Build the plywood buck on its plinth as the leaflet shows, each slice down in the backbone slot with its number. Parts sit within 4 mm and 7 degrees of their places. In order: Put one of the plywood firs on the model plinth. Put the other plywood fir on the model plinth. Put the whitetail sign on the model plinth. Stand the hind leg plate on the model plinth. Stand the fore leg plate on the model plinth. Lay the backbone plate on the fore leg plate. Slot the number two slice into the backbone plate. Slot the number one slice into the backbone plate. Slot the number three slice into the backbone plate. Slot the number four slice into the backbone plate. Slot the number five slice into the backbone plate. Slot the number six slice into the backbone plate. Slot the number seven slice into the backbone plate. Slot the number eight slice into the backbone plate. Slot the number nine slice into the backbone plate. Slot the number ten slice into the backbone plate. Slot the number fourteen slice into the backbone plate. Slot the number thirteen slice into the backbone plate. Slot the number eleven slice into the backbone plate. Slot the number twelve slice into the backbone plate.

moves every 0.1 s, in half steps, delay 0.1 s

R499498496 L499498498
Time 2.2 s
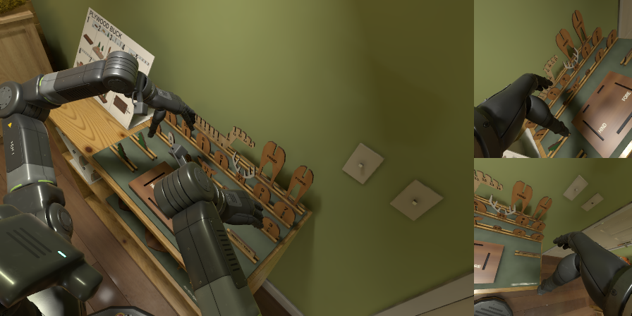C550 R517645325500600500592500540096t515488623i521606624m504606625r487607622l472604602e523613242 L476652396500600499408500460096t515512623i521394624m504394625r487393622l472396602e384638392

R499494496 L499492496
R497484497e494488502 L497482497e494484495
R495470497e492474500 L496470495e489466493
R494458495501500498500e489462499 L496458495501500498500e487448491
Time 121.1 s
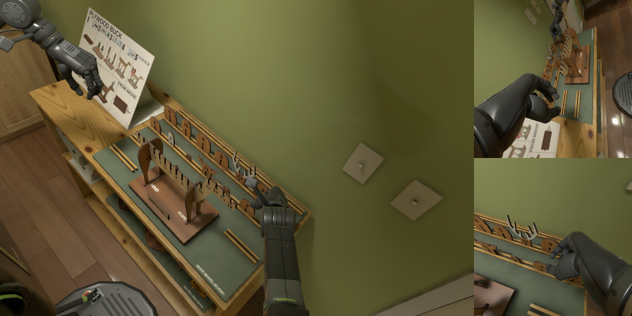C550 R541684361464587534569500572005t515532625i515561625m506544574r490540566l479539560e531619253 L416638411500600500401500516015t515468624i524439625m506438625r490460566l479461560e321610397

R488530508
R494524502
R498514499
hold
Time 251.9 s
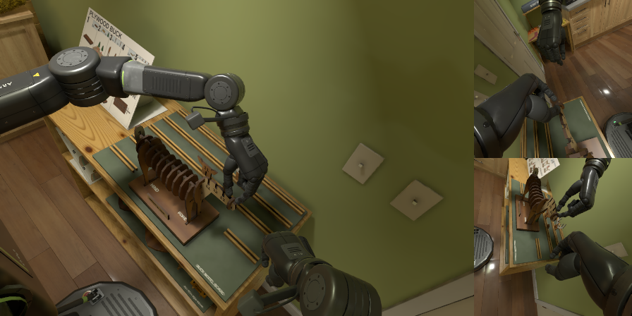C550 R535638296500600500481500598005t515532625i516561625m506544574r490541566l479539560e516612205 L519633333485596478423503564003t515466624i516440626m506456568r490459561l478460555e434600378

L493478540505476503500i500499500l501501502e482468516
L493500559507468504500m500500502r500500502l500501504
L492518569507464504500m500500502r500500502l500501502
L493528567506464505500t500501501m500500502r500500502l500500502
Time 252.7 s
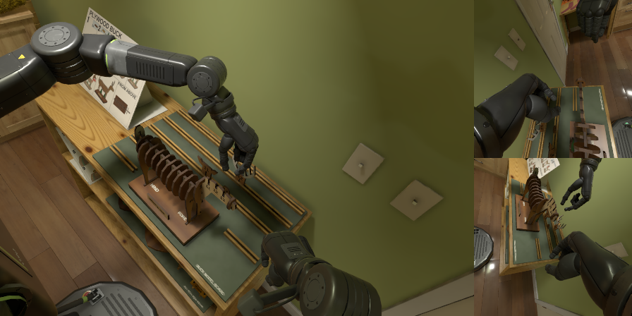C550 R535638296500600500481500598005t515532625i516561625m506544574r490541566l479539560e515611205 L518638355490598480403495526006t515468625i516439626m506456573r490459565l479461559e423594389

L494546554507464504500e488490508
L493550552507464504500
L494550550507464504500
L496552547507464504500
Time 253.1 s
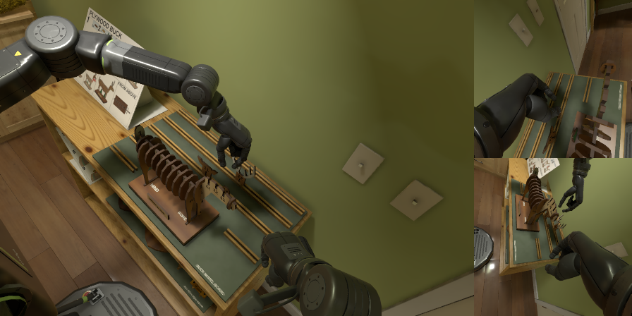C550 R535638296500600500481500598005t515532625i516561625m506544574r490541566l479539560e515611205 L517648367492598483400491498006t515468625i516439626m506456574r490459566l478461559e420593391

L496556543507464504500
L495558539509464503500
L495560537509464503500e514496485
L496562535507464502500e519514488
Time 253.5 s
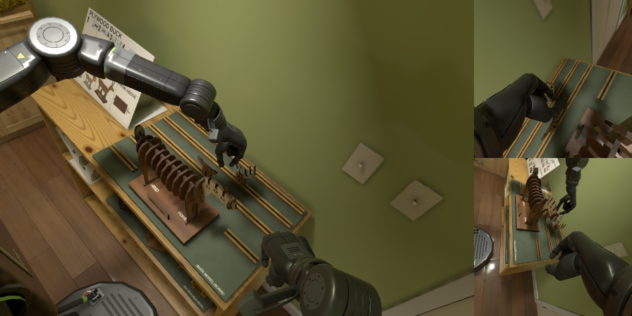C550 R535638296500600500481500598005t515532625i516561625m506544574r490541566l479539560e515611205 L517661377493599486405489472006t515468625i516439626m506456574r490459566l478461559e421594391

L497564530507464502500e522530489
L495568525507464504500e524542489
L495564518507464504500e523544487
L498564513507464504500e523554485
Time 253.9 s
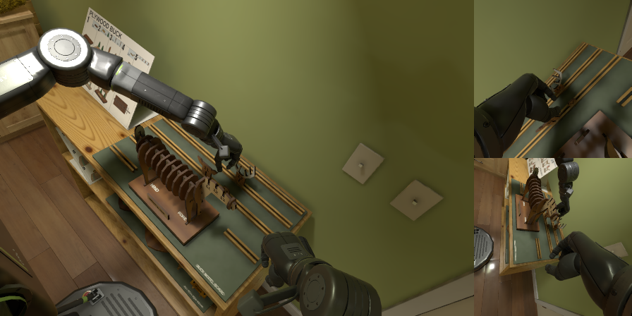C550 R535638296500600500481500598005t515532625i516561625m506544574r490541566l479539560e515611205 L517675383493599489416489447006t515468625i516439626m506456574r490459566l478461559e424599389

L498554507507470502500e524552484
L497542503505478503500
L496520501
L496504499502496499500
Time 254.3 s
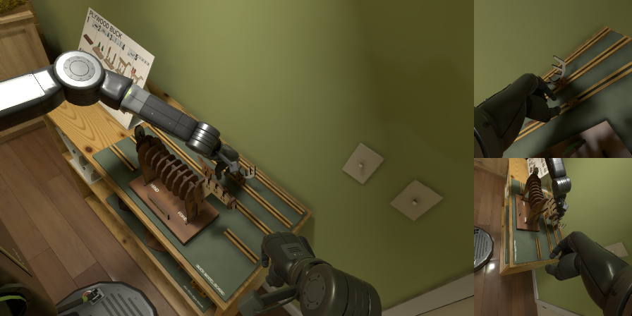C550 R536638296500600500481500598005t515532625i516561625m506544574r490541566l479539560e515611204 L517687385493599492430489429006t515468625i516439626m506456574r490459566l478461559e429608386

L496498501
hold
L499500498
L506508492494500506500e513528488
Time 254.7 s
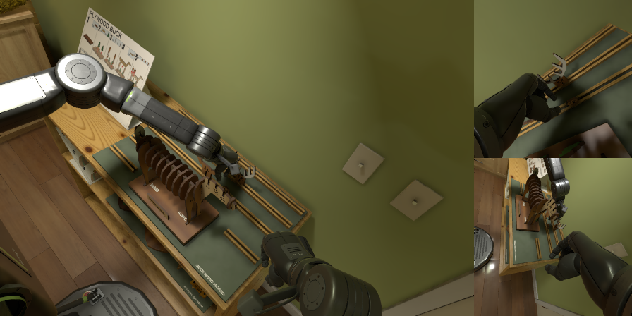C550 R535638296500600500481500598005t515532625i516561625m506544574r490541566l479539560e515611205 L517688386493599493431490428006t515468625i516439626m506456574r490459566l478461559e429609385

L515516487489500512500e522548475
L516526483487500512500e524554468
L514530483492500509500e521552466
L507530489495500504500
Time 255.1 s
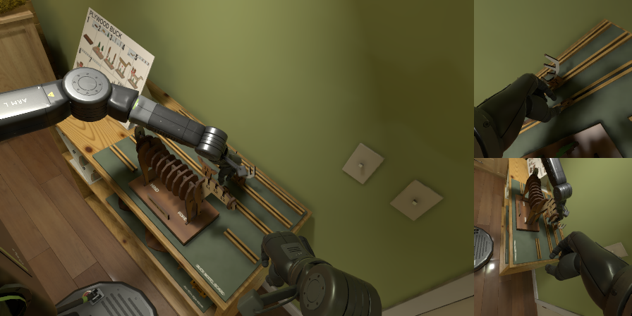C550 R536638296500600500481500598005t515532625i516561625m506544574r490541566l479539560e515611205 L520691383487598486432481429006t515468625i516439626m506456574r490459566l478461559e432616381

L503524495
L498512499
hold
hold
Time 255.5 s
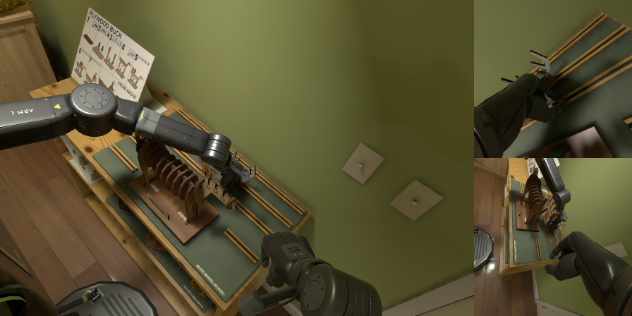C550 R535638296500600500481500598005t515532625i516561625m506544574r490541566l479539560e515611205 L521697381485598484433478430006t515468625i516439626m506456574r490459566l478461559e434623378

Lt500496500i500503500
Lt500493500i500505500
Li500506500
Lt501494500i501506500
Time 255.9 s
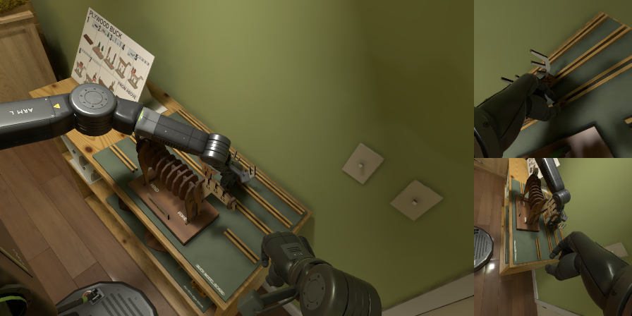C550 R535638296500600500481500598005t515532625i516561625m506544574r490541566l479539560e515611205 L521697381485598484433478429001t515465625i516441626m506456574r490459566l478461559e434622378

Lt500498499i500503499
Lt501493498i501506498m500500499r500500499
Lt501491497i501508497m500500497r500500497l501500497
hold
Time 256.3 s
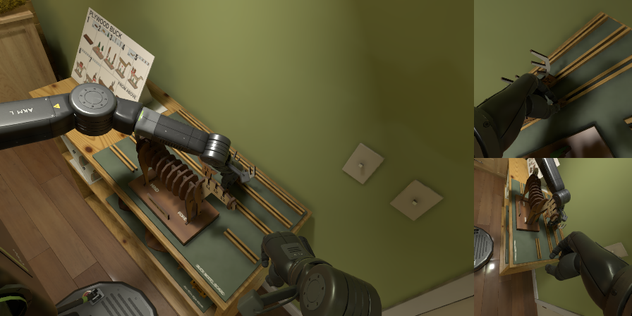C550 R535638296500600500481500598005t515532625i516561625m506544574r490541566l479539560e515611205 L521697381485598484433478429000t515462625i516444626m506456574r490459566l478461559e434622378

Lt501491497i502509497m500500497r500500497
L498494499m500500497r500500497l501499498
L498476499m500500497l500499498e501500502
L498456499500504500500i501509497m500500497r499500497l500500498e494496508
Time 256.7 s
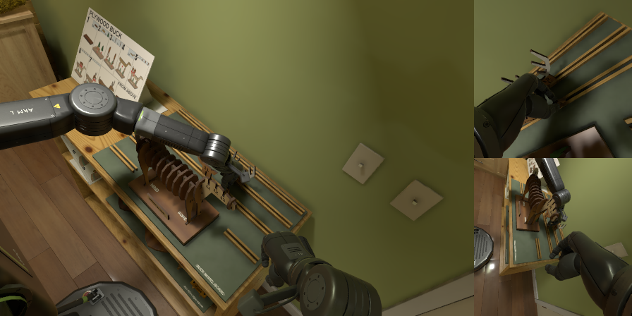C550 R535638296500600500481500598005t515532625i516561625m506544574r490541566l479539560e515611205 L521696381485598484433478429000t515461625i517444626m506456570r491459562l479461556e434622378

L495438497501516498500m500500497l500500498e486492521
L495426491501528496500e479492527
L495420485500536494500m500500497r500499498l500499499
L494420479500538494500
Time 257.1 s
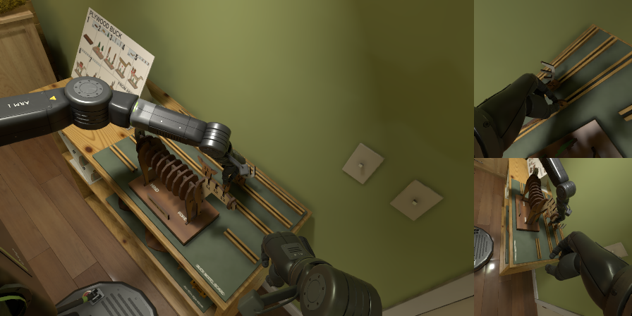C550 R535638296500600500481500598005t515532625i516561625m506544574r490541566l479539560e515611204 L521685380485598486425480437000t515460624i516444626m506456566r490460559l479460553e431621383

L494420473501538496500
L493422469499538496500
L492424467498538494500
L491424465498538494500
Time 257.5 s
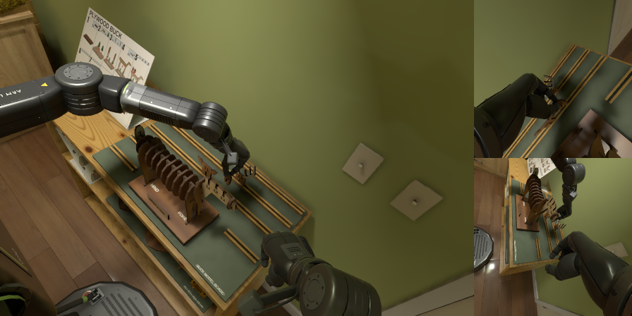C550 R535638296500600500481500598005t515532625i516561625m506544574r490541566l479539560e515611204 L520668375485599491410483460000t515460624i516444626m506456564r490459558l478460553e427615388

Re500502500 L491424463500538494500e494466506
L490426461500538494500
L490426459500540494500
L490428459499538496500
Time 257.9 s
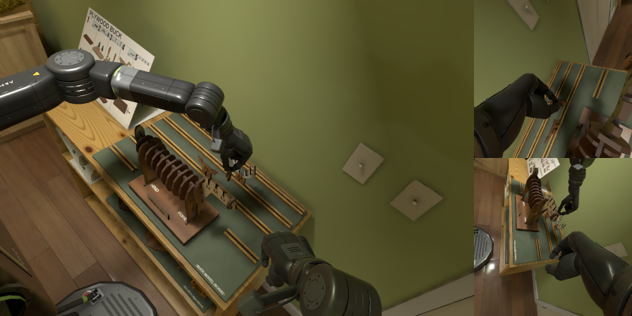C550 R535638296500600500481500598005t515532625i516561625m506544574r490541566l479539560e515611204 L519653367488599495402487487000t515460624i516444626m506456564r490459558l478460553e424608390

L491428457499538496500
L491430457498538494500
L490430455500538494500
L488432453500538494500
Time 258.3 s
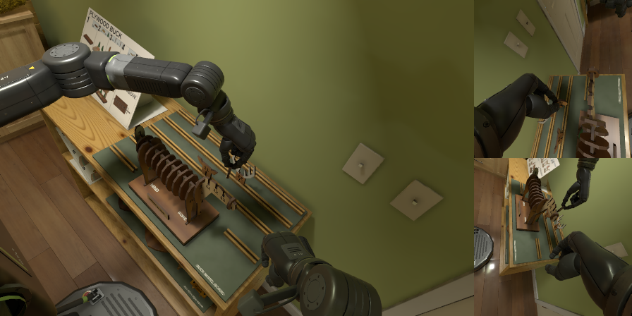C550 R535638296500600500481500598005t515532625i516561625m506544574r490541566l479539560e515611204 L518638359491600498402491515000t515460624i516444626m506456564r490459558l478460553e425604389

L487434450498538494500e512472484
L486438448499538496500
L488444445501538496500
L488456445500534494500e518476476
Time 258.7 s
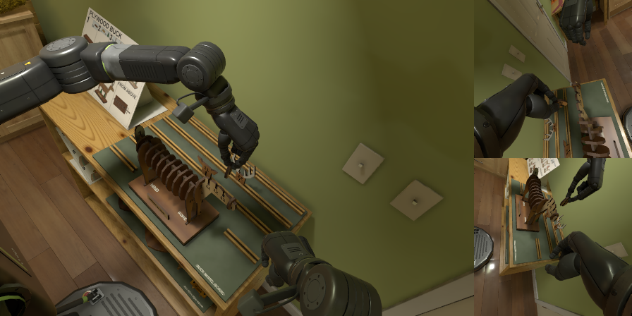C550 R535638296500600500481500598005t515532625i516561625m506544574r490541566l479539560e515611204 L516624348494600500410495542000t515460624i516444626m506456564r490459558l478460553e427598386

L490482453498530494500e508480485
L490508466499524496500e506488492
L493516483499516498500e501496498
L494516495499510498500e502500499
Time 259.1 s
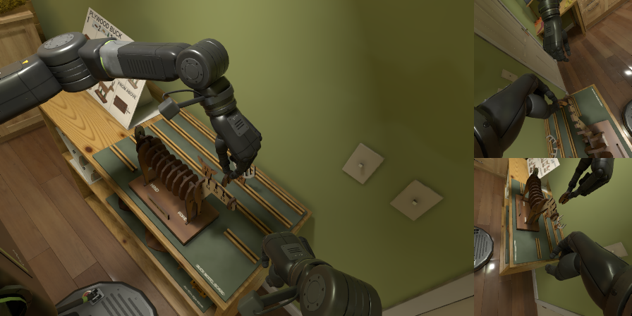C550 R535638296500600500481500598005t515532625i516561625m506544574r490541566l479539560e515612205 L514620338498600501421498562000t515460624i516444626m506456564r490459558l478460553e429595383

L496510501
hold
hold
hold
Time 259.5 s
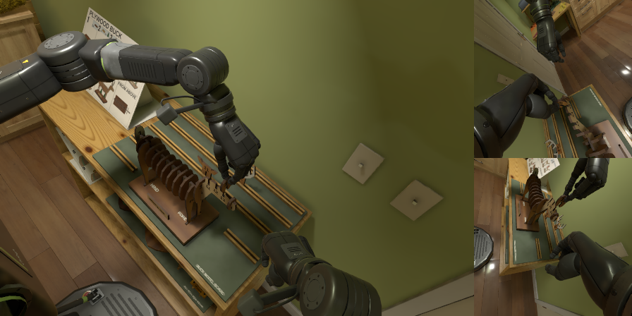C550 R535638296500600500481500598005t515532625i516561625m506544574r490541566l479539560e516612205 L514623337499600501424498565000t515460624i516444626m506456564r490459558l478460553e428595384

L496498501498500499500
L496502501496502499500
L496506501
L496510501
L496516499
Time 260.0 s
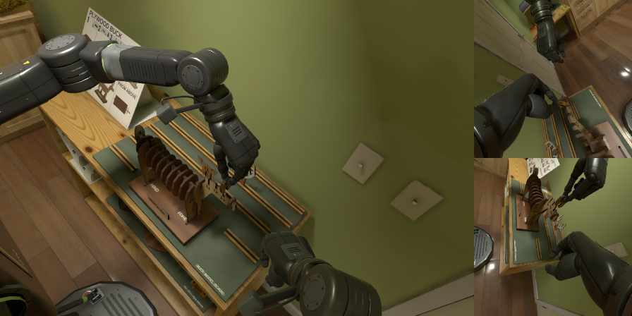C550 R535638296500600500481500598005t515532625i516561625m506544574r490541566l479539560e515611205 L514624338499600499425500566000t515460624i516444626m506456564r490459558l478460553e428596384

L496522499
L498526499
L498524499t502493498r500499499l500499499
L496514499
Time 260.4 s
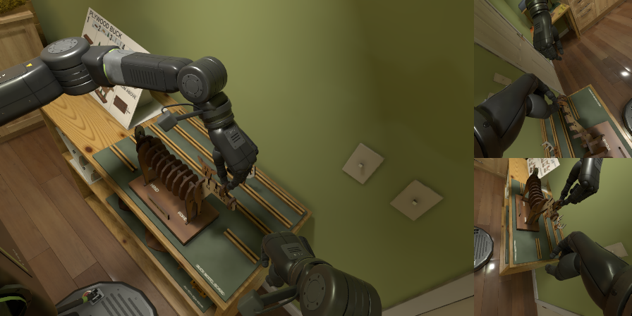C550 R535638296500600500481500598005t515532625i516561625m506544574r490541566l479539560e515611205 L514629337499600499425500566000t515460624i516444626m506456564r490459558l478460553e428599385

hold
hold
hold
L498504501
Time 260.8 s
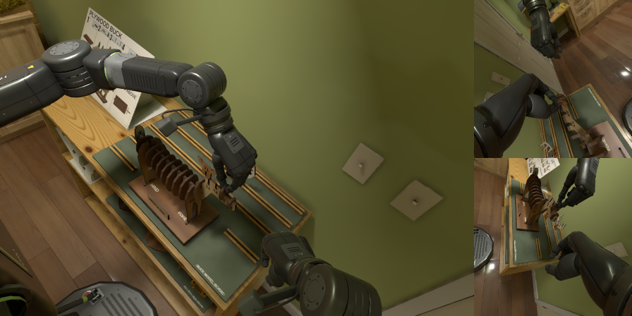C550 R535638296500600500481500598005t515532625i516561625m506544574r490541566l479539560e515611205 L514631337499600499425500566000t515461625i516444626m506456564r490458557l478459552e428600385

L498510501500502500500t501494499i501507498
L498510501t500498499i500502499
Lt500501500i500499500
Li500499500
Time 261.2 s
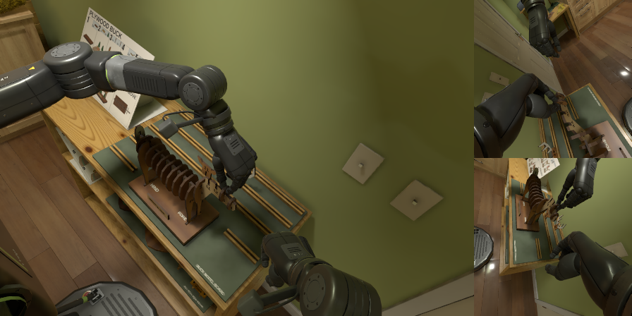C550 R535638296500600500481500598005t515532625i516561625m506544574r490541566l479539560e515611205 L514632338499600499425500566000t515461625i516444626m506456564r490458557l478459552e428602385

Lt500502500i500498500
Lt500503500i500498500
Lt500505500i499496500
Lt500506500
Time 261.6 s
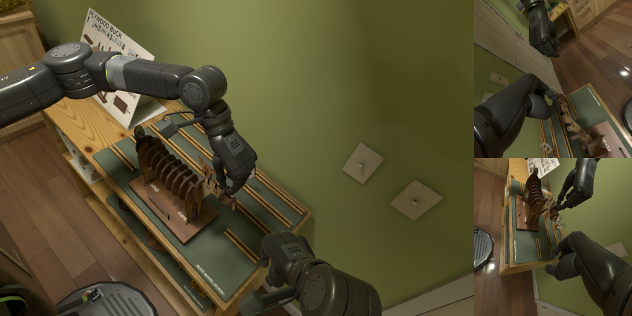C550 R535638296500600500481500598005t515532625i516561625m506544574r490541566l479539560e515611205 L514632338499600499425500566000t515462624i516441626m506456564r490458557l478459552e428602385

Li500498500
Lt500504500
hold
hold
Lt501503501
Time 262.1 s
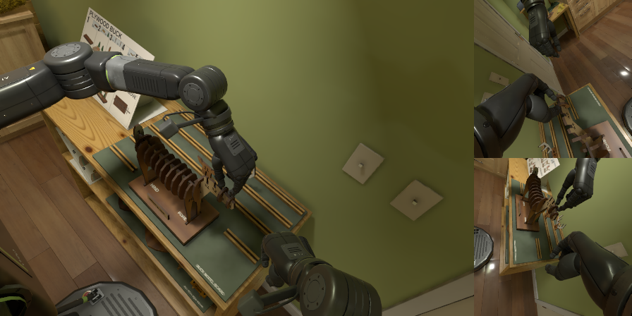C550 R535638296500600500481500598005t515532625i516561625m506544574r490541566l479539560e515611205 L514632337499600499425500566005t515467624i516439626m506456564r490458557l478459552e428602385

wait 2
L494478506500496500500t500504501m500502503r500502503l500500502
L493464517500488500500m500501507r500502506l500500503
L489476539500476500500t499501500l500501504
L483504562501468502500t499498500e464488532
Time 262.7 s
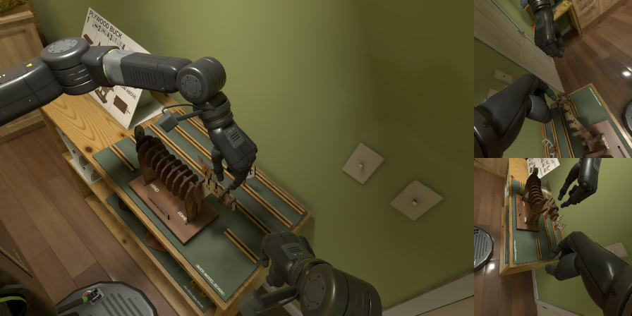C550 R536638296500600500481500598005t515532625i516561625m506544574r490541566l479539560e516612205 L514628340499600499421500562008t515470625i516438626m507457569r490460561l478459554e427599386

L482522572501464502500m500500502r500500502l501502504
L484530570501462502500t500498500m500500502r500500502
L484538565501462502500m500500502r500500502l501501503
L486540563501462502500m500499502r500500502
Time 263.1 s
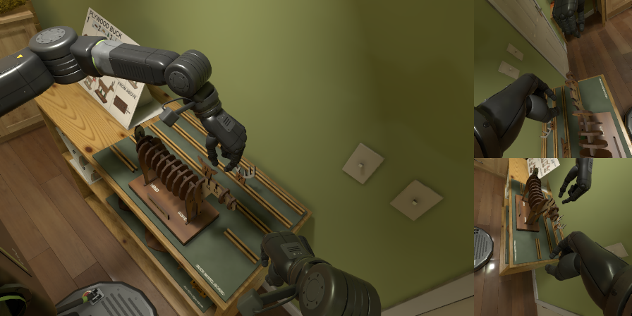C550 R535638296500600500481500598005t515532625i516561625m506544574r490541566l479539560e515611205 L511634355497600499408498538005t515468625i516438626m507457572r490460564l479461558e419599393

L486542563501462502500
L486544563499462504500
L483546562499462504500e477502515
L485546561501462502500
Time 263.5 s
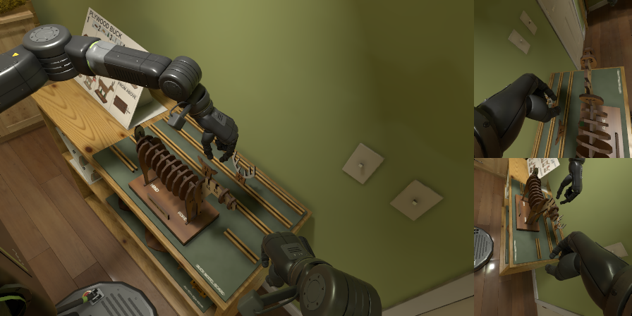C550 R535638296500600500481500598005t515532625i516561625m506544574r490541566l479539560e515611205 L508643368495600497401495511006t515468625i516438626m507456574r490460566l479461560e413601398

L486546558502462501500
L486552557501462502500
L486552557501462502500
L487552554501464502500
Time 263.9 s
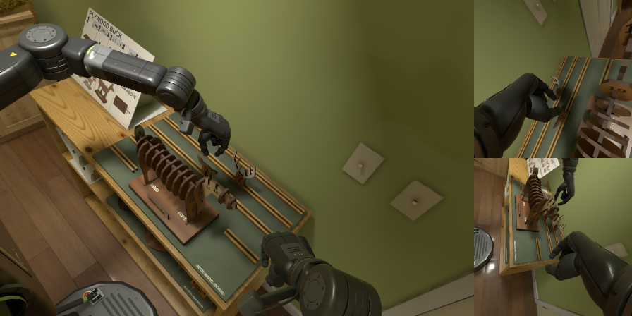C550 R535638296500600500481500598005t515532625i516561625m506544574r490541566l479539560e515611205 L506654381494600496402494483006t515468625i516438626m507456574r490460566l479461560e408603401

L487554554501462504500
L487556552501462504500
L487558548501462502500e502516499
L489562545501462502500
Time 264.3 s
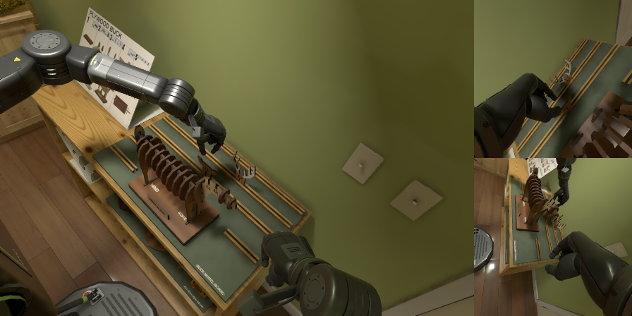C550 R535638296500600500481500598005t515532625i516561625m506544574r490541566l479539560e515611205 L504666392493600494410491456006t515468625i516438626m507456574r490460566l479461560e407608402

L491562538501462502500
L490564530501464502500
L494554521501472502500
L495542510501480502500
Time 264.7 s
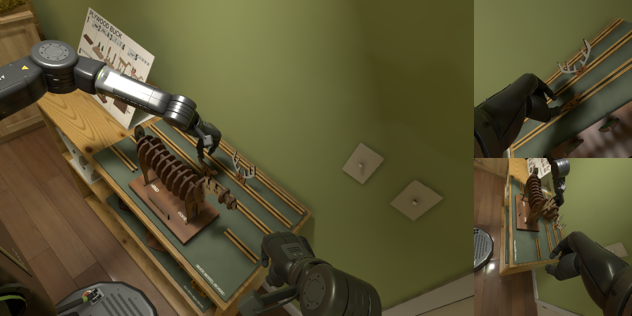C550 R535638296500600500481500598005t515532625i516561625m506544574r490541566l479539560e515611204 L502680400493599492425490434006t515468625i516438626m507456574r490460566l479461560e409613401

L497522503502488501500
hold
hold
hold
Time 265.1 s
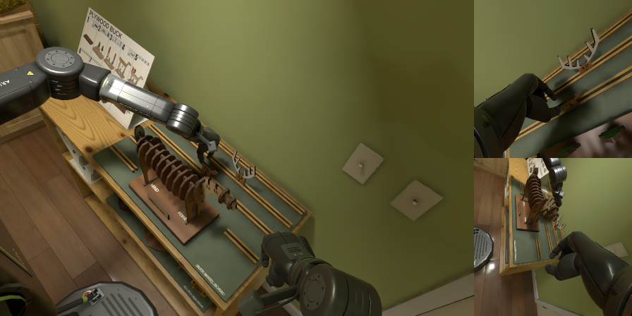C550 R535638296500600500481500598005t515532625i516561625m506544574r490541566l479539560e515611204 L502685400493599493431490429006t515468625i516438626m507456574r490460566l479461560e411616400

L494510500498500501500
L491524499
L493530496498500501500
L495524497
L498512499
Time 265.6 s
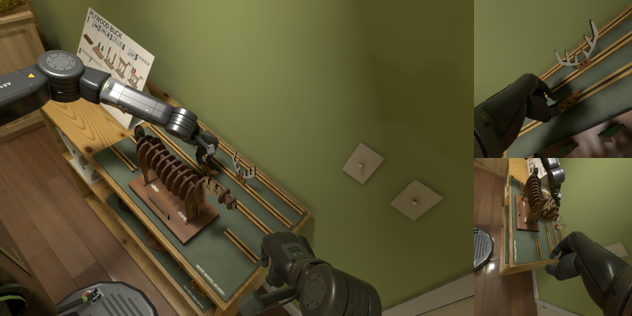C550 R535638296500600500481500598005t515532625i516561625m506544574r490541566l479539560e515611204 L501689400492599492431489429006t515468625i516438626m507456574r490460566l479461560e411619400

hold
hold
Lt500496500i500505500
Lt500494500i500507500
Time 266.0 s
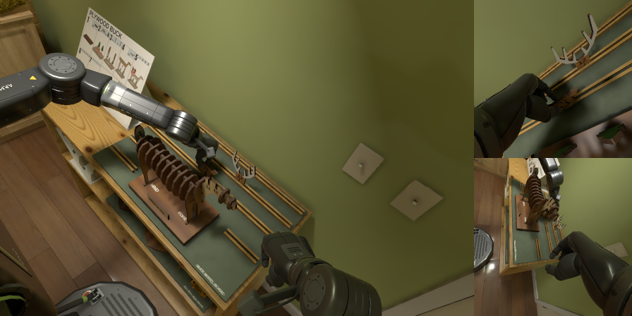C550 R535638296500600500481500598005t515532625i516561625m506544574r490541566l479539560e515611204 L501691400492599492431489429005t515468625i516439626m507456574r490460566l479461560e411620400

Lt500494500i500507500
Lt500494499i501507499
Lt500497499i501504499
Lt501493498i502508497m500500499r500500499l500500499
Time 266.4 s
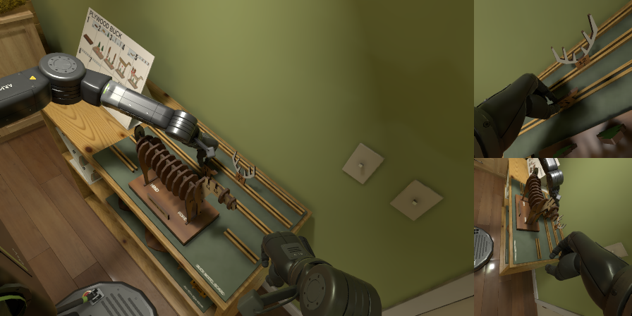C550 R535638296500600500481500598005t515532625i516561625m506544574r490541566l479539560e515611204 L501691400492599492431489429000t515463625i516445627m507456574r490460566l479461560e411620400

Lt501491497i502509497m500500497r500500497l500500497
Li501510497l501500497
Li501509497m500500497r500500497
L496494499m500500497r500500497l501499498
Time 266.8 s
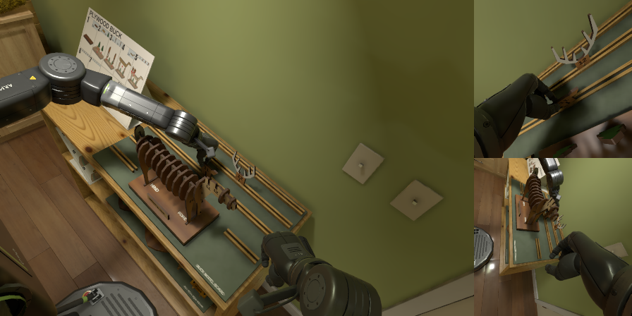C550 R535638296500600500481500598005t515532625i516561625m506544574r490541566l479539560e515611204 L501691400492599492431489429000t515462625i516445626m507456571r490460563l479461557e411620400

L496476499m500500497l500500498e502482501
L498454499500502500500m500500497r500500497l500500498e499470504
Re500498500 L498436494499514498500m500500497l500500498e490466509
L498426488499528498500e483466512
